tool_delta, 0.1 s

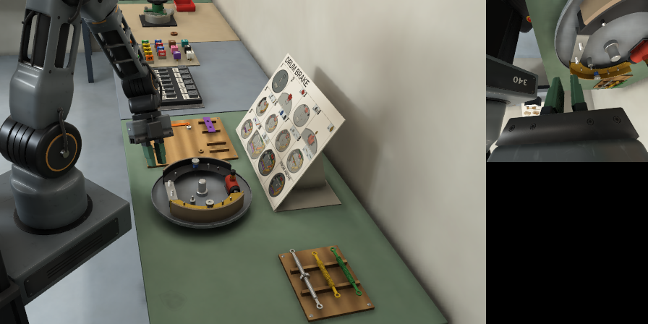R -167 672 983, 23 88 -41, 86 1 51, 15. Base. Camera 807, 4 56 83, 100 -7 0

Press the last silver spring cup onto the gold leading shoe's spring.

R463529522504519509494 B500500500
